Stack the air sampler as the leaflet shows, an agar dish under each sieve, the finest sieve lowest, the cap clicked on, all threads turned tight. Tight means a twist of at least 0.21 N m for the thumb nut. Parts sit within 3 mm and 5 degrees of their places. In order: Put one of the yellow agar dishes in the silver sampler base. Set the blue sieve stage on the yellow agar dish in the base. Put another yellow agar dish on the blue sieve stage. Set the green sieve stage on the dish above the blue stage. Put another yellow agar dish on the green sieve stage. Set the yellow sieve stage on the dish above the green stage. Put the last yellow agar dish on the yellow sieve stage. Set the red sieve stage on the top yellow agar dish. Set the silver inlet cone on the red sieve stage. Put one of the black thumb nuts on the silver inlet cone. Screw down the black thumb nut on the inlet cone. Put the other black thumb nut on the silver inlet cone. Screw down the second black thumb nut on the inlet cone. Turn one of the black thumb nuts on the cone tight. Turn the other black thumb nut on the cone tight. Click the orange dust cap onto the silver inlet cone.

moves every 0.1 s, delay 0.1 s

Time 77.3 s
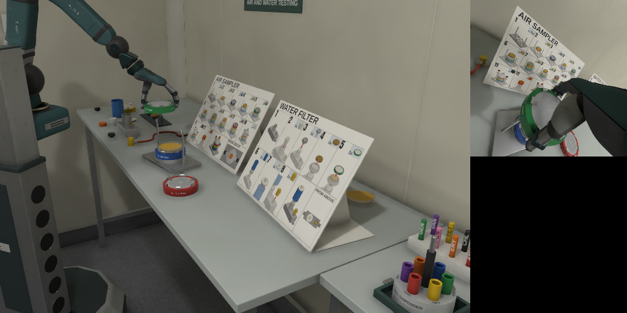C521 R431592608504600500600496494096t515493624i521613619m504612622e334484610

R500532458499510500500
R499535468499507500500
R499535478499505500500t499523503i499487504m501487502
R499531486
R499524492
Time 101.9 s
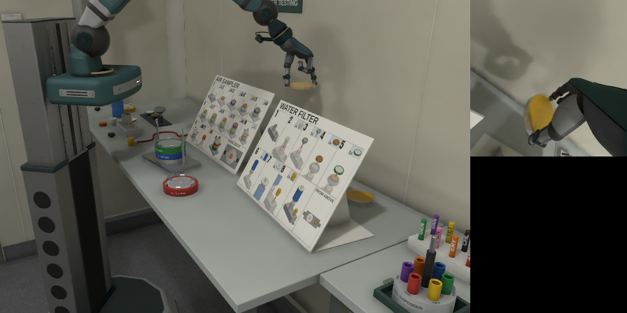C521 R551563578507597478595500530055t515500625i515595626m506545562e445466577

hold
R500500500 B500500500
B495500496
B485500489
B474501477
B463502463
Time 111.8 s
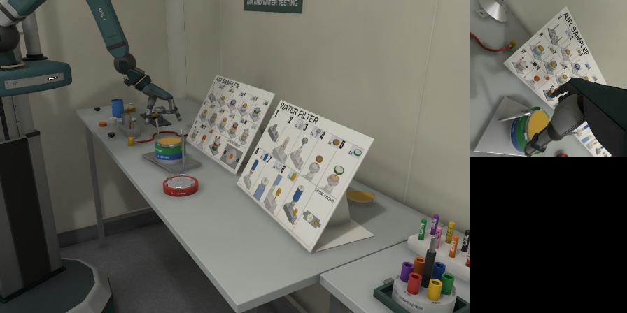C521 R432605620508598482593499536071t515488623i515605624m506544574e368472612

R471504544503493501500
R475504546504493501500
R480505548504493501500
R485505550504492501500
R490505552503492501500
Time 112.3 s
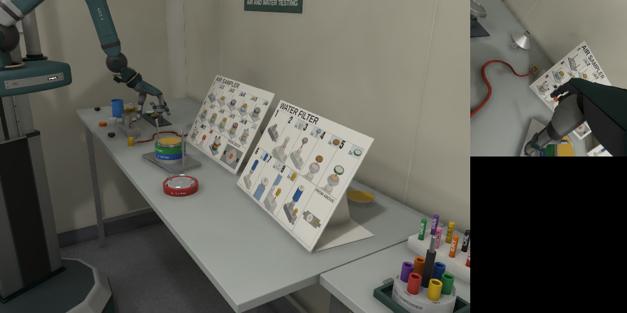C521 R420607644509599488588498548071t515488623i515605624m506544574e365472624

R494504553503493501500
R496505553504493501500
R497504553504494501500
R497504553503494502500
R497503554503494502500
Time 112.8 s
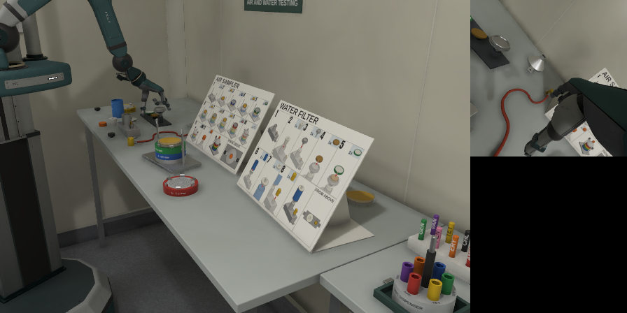C521 R418610671508600495581497558071t515488623i515605624m506544574e364476637

R497504553503494501500
R497503553503495501500
R496503552503496502500
R495503548503496502500
R494503544503496501500
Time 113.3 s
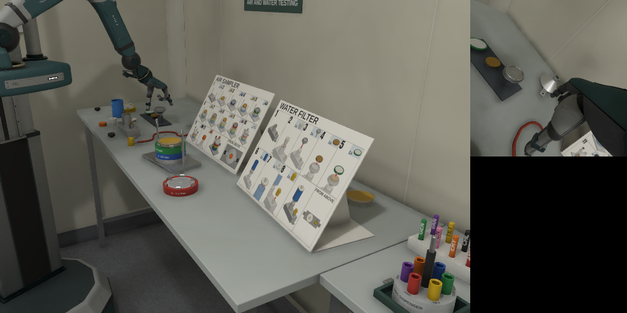C521 R417612698504600500576497565071t515488623i515605624m506544574e361483649

R494502537502497501500
R495501530502498501500
R497500517
R498500506
R499500501
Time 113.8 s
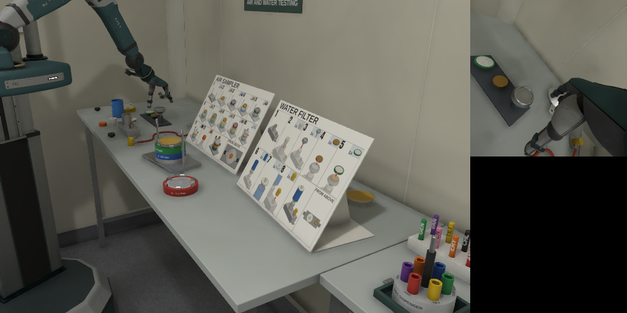C521 R415612711503600503573496568071t515488623i515605624m506544574e360487655

hold
R499500500500500500500
R499500500 B499500501
B492500508
B479500521
R498499502 B464499537
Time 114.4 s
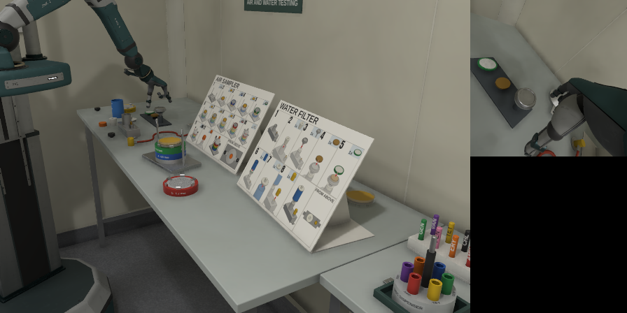C521 R410613715502600503572496569071t515488623i515605624m506544574e356487659

B452498551
B444497559
R499499499 B441497560
B443497558
B448497552
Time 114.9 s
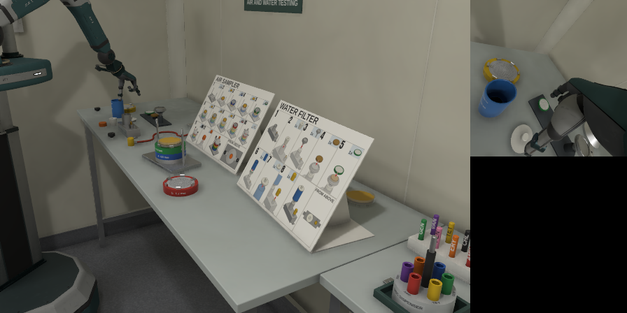C521 R362612752502600503556496583071t515488623i515605624m506544574e321487684

B458498542
R501500499 B472499527
B487499512
R504501498
hold
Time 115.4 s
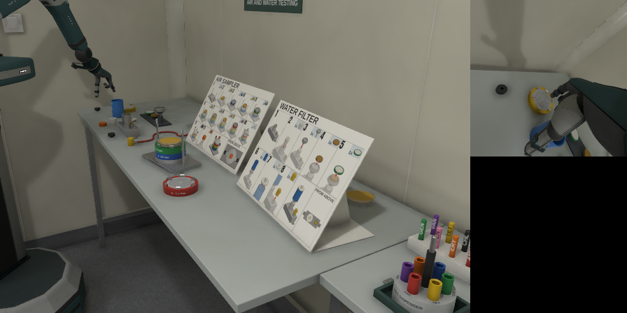C521 R339612764502600503549496587071t515488623i515605624m506544574e304487694

hold
hold
hold
hold
hold
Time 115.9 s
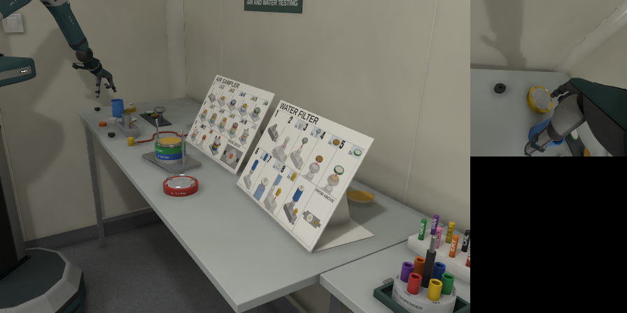C521 R339612764502600503549496587071t515488623i515605624m506544574e304487694

hold
hold
R506508511
R512516522
R514519527
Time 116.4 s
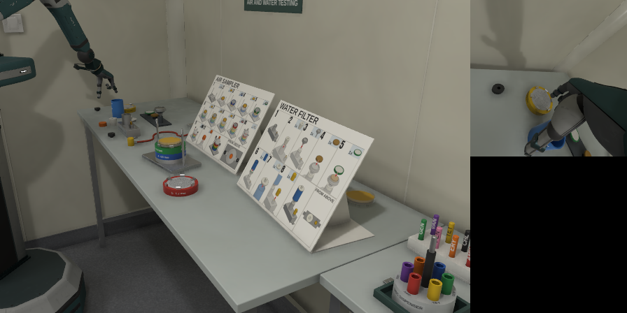C521 R342616768502600503549496587071t515488623i515605624m506544574e305492696

R514518526
R512515521
R509512516
R505506510
hold
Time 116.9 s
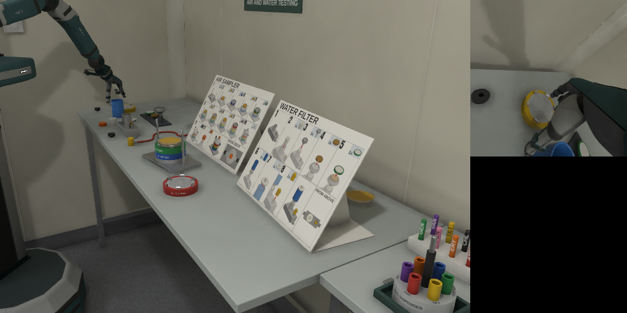C521 R347623779502600503549497587071t515488623i515605624m506544574e308504700

hold
R500500499
hold
Ri500501500
Rt500497499i501505499m500501505
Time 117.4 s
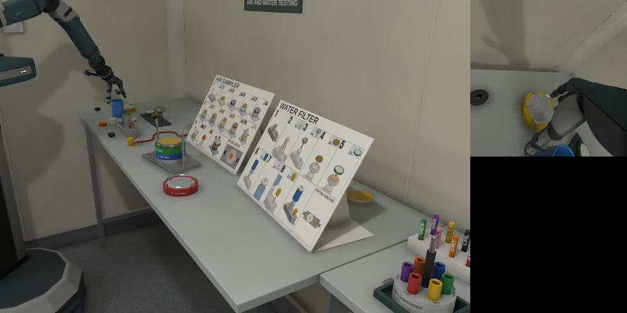C521 R347623779502600503549496587072t515488623i515606623m506544574e308504700

Rt499489495i503512494m499512524
Rt499482490i505517490m497546540
Rt501480486i505519487m498576528
Rt499487489i503515487m499573507
Rt501494494i502508491
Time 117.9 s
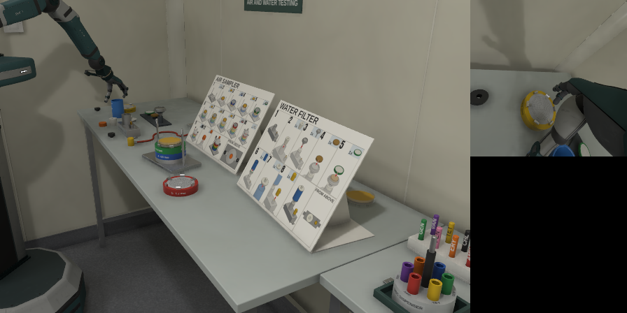C521 R347623779502600503549496587096t515466610i520626612m504614614e308504700

Rt500497496
hold
R501501501t500500499i500499501m501500500
R506506509t500504503i500496503m500498501
R511513517i500494504m500495504
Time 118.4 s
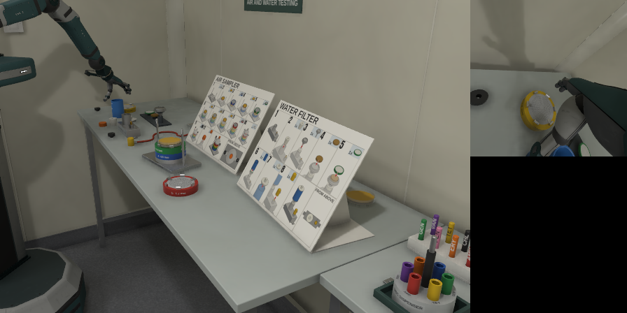C521 R348624780502600503549496587096t515465607i521628609m504629609e308506701

R512518519t500504504i500495504m500495504
R510520515t500502503
R506520508i500500501m500499500
R502518502t500507504i500494503m500497502
R501516500t500501500i500499500m500501500
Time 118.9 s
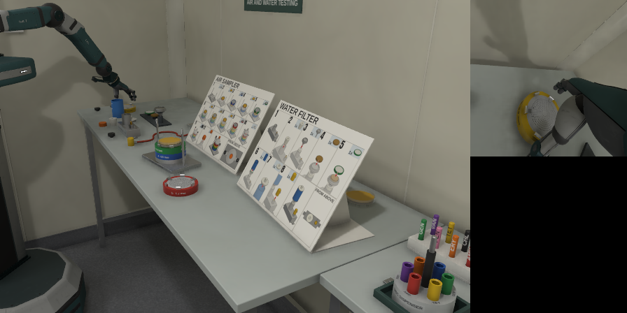C521 R352634787502600503549497587096t515470612i521623613m504624613e310520704

R500513499t500504502i500496502m500498501
R500507499t500497499i500503498m500501500
Rt500499500i500500501m500499501
R500500500t500497499i500503499m500501500
Rt500502502i500497503m500495504
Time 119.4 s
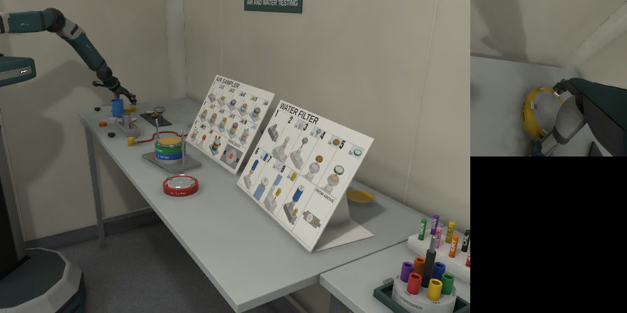C521 R352638786502600503549496587096t515471613i521622613m504624614e310524704

Rt500504503i500495504
Ri500494504m500495504
Rt500503501i500494504m500495503
Rt500502501i500494504m500495504
Rt500502501i500499500m500495503
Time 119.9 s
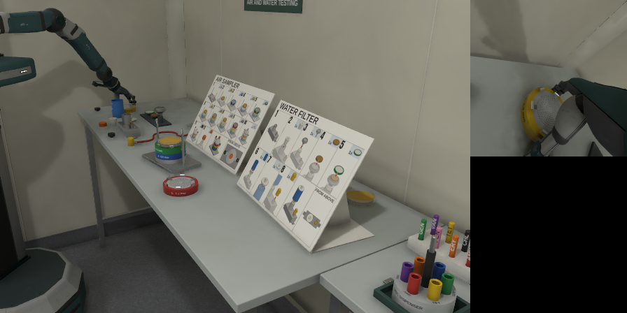C521 R352638786502600503549496587096t515475616i521616619m504616620e310524704

Rt500503502i500501499m500495503
Rt500504502m500495503
Rt500504502m499500500
Rt500504502m500501499
Rt500503502
hold
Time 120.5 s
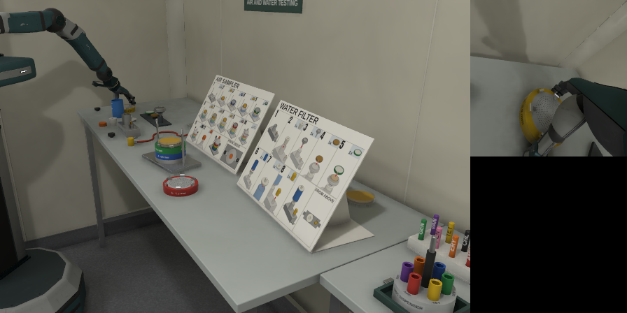C521 R352638786502600503549496587096t515482619i521616618m504613622e310524704

Rt500504503
Rt500505503
Rt500506503
Rt500507503
Rt501505501i500497501m500499500
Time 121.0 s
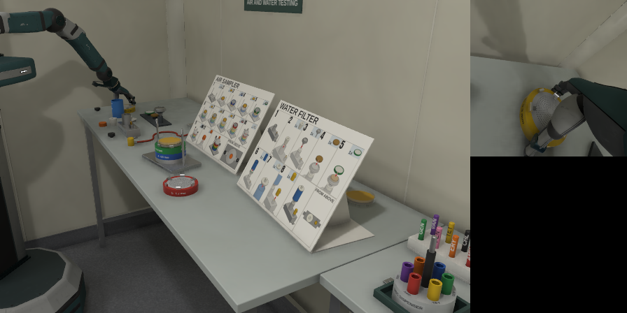C521 R352638786502600503549496587096t515487623i521616618m504614621e310524704

Rt500514503i500491503m500495501
Rt500522504i500486505m500490502
Rt500526504i499484505m500488502
hold
hold
R500498500
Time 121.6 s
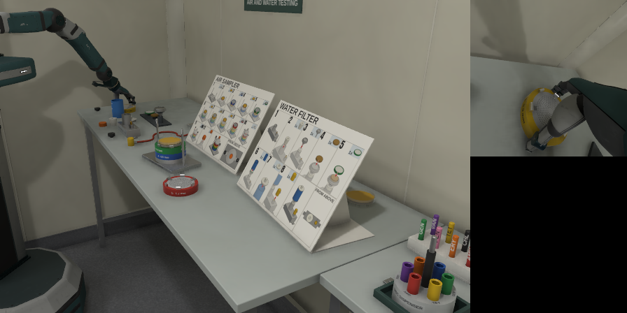C521 R352638786502600503549496587096t515493624i521612619m504613621e310524704

R500496500
R500494500
R500491500
R500489499
R500487499
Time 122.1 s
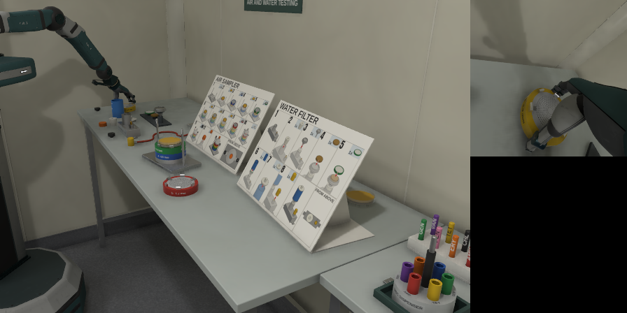C521 R352635787502600503549496587096t515493624i521613619m503613621e310520703

R501485500t499524503m501488502
R501482499
R501471498
R502460496500501500500
R505451493
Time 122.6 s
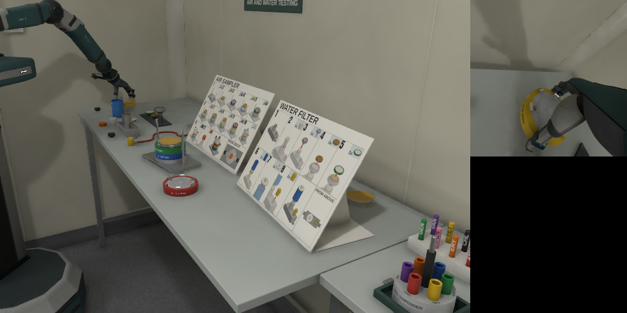C521 R353624786502600504549496587096t515493624i521612619m504613621e309509701

R507447488500502500500
R510448482499503501500
R513450478499504501500
R516454472500505500500
R518458466500505500500t498524503i499486504m502487502
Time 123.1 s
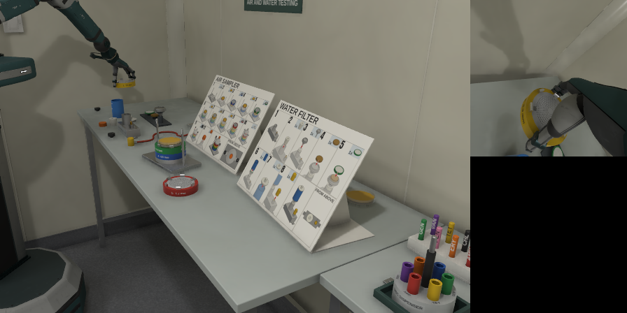C521 R358598778502600504554496584096t515493624i521612619m504613621e308487691

R520464461499506500500
R521470457499507500500
R521476453499508500500
R520481450499508500500
R519485448500509500500
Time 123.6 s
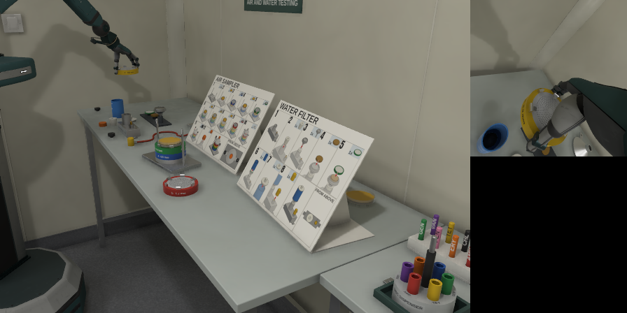C521 R368581756503600503564496577096t514493624i522612619m504613621e308471676

R517489446500509500500
R515494444499509500500t501523503
R514497443499509500500
R513498443499510500500
R512499443499510500500
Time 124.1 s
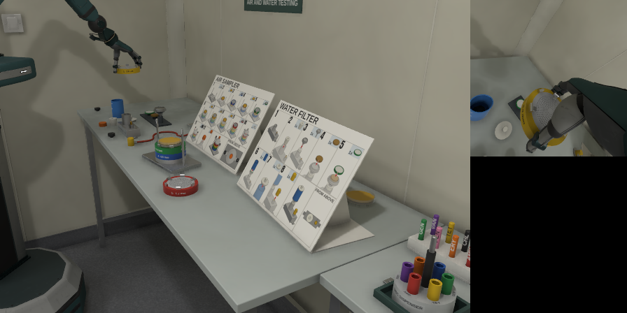C521 R375577728503600503576495565096t514493624i522612619m505612621e307462663

R511500443499510500500
R512500443499511500500
R514500443499511500500
R515500443499512500500
R516500443499512500500
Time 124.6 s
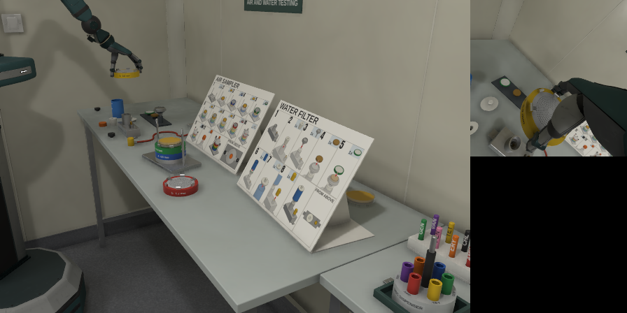C521 R381577699504600502587496550096t514493624i522612619m505612622e307458651

R517499448499511500500
R512500466499507500500
R506500485
hold
hold
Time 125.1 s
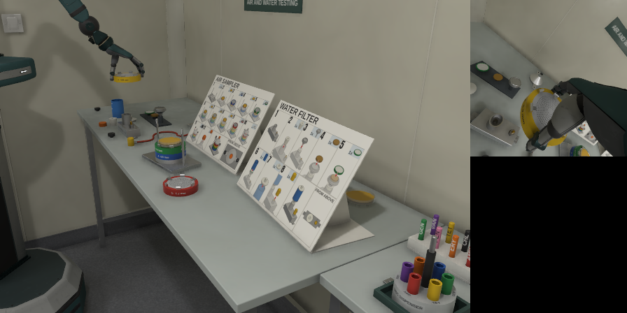C521 R386577682504600501592496538096t514493624i522612619m505612622e308457646

hold
hold
Rt501523503i498486504m500487503
R500499499
hold
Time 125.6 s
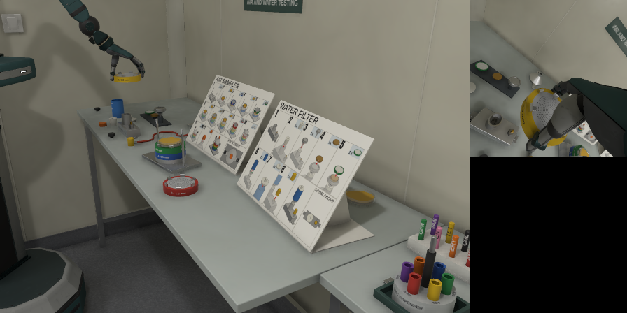C521 R386577682504600501592496538096t515493624i521612619m504612622e308457646

hold
hold
R509500479500506500500
R519500458500511500500
R525499449500512500500
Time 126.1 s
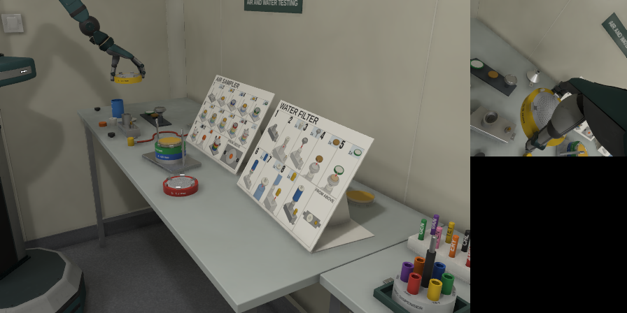C521 R390577673504600501595496531096t516493624i521612619m504612622e310457643

R527499449500512500500
R528500450500512500500
R530499450499511499500
R531499449499510499500
R531500449500510500500
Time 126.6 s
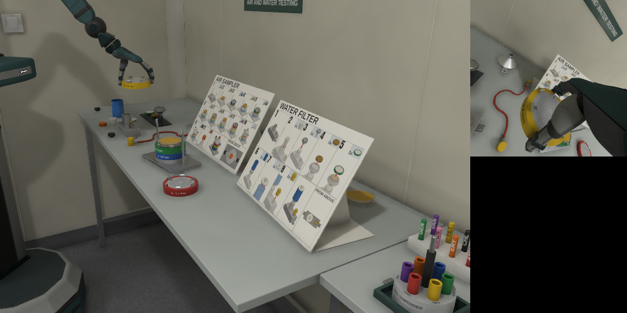C521 R405577648504600500599496511096t515493624i521612619m504612622e316460635

R530501450500510500500t498522503m502487502
R529503449500510499500
R527505448499509499500
R524508447499509500500
R521512448500509500500
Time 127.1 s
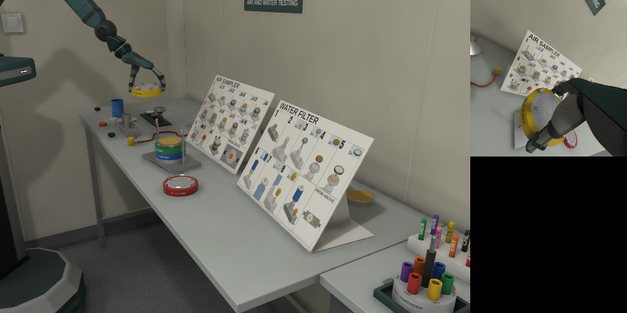C521 R420580622503600500600497493096t514492624i521612619m504612622e326468625

R519517449500509499500
R517523451500508499500
R514529454499507499500
R510535461499506499500
R507538468500505499500
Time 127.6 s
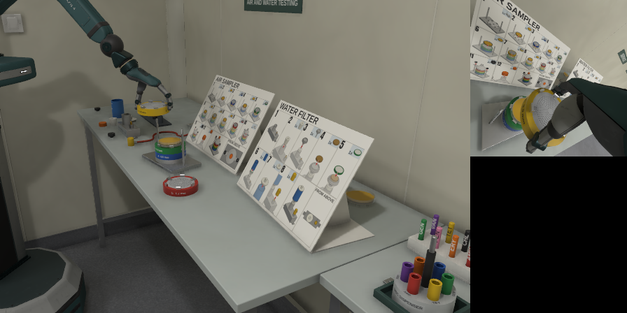C521 R429593598504600499598496479096t514492624i521612620m505612622e336481615

R504536478
R502532487500502500500
R501526493
R500519497t501523503i499486504m500487502
R499512498
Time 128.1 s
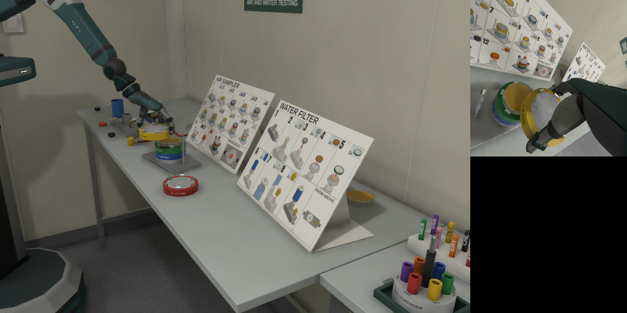C521 R430609592503600499597497475096t514492624i521612620m504612622e342492611

R499507499
R500503500
hold
hold
hold
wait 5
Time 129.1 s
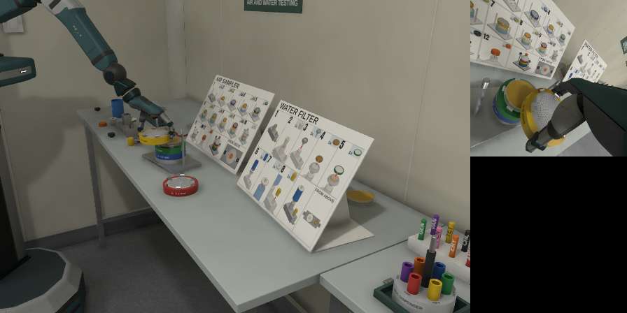C521 R430611592504600499597496475096t515493624i521612620m504612622e343494610

R499499500
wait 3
R501482502
R504465506500499500500
R512462516500496499500
R519474527500495500500t499522503m501486502
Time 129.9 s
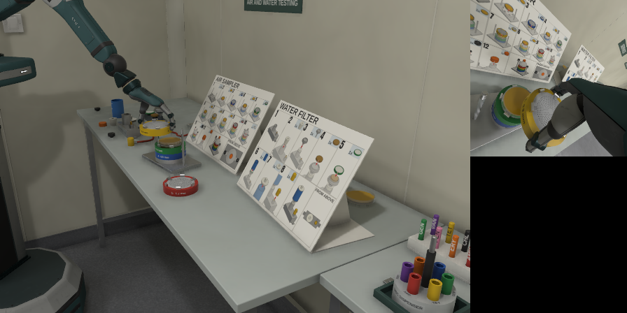C521 R432600595504600499597496477096t515493624i521612620m504612622e340487613

R521501529500495500500
R516526525500495500500
R509536515
R504535507
R501529503
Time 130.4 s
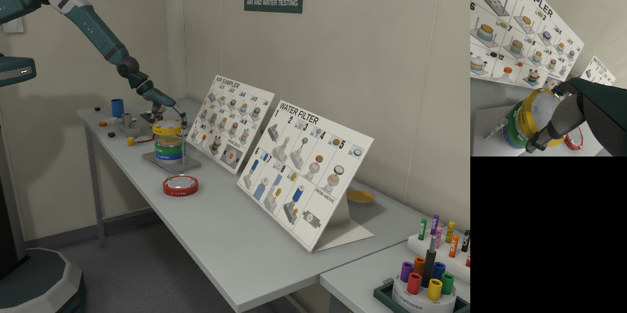C521 R439611605504600499599496484096t515492624i521612620m504612623e346498617

R500522501
R500517500
R500513500
R499508500
R499503500t499517503i499490503m501490502
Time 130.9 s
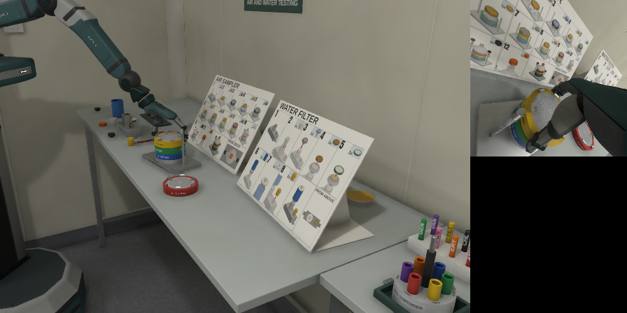C521 R439620605504600499599496484096t515492624i521612620m504612622e348504617

Rt500506501i500497501m500497500
Rt500499499i500501499m500501499
Rt500497498i500503498m500503498
Rt500495497i500505497m500505497
Rt500485493i500514490m500511492
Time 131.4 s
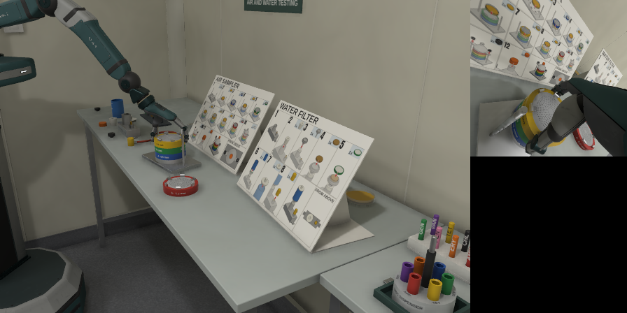C521 R439620605504600499599496484096t514489622i521615617m504615620e348504617

Rt501483491i500511492m500508494
Rt502487493i500504497
Rt500494496i500497503
hold
Ri500498502
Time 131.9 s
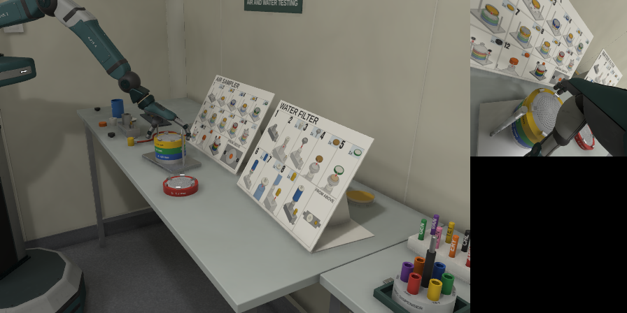C521 R439620605504600499599496484096t515472613i521623613m503623614e348504617

hold
hold
R500482500
R498464498
R490456490499501500500t500503502i500497502m501498501
R481458480499502501500t500502502m501497503
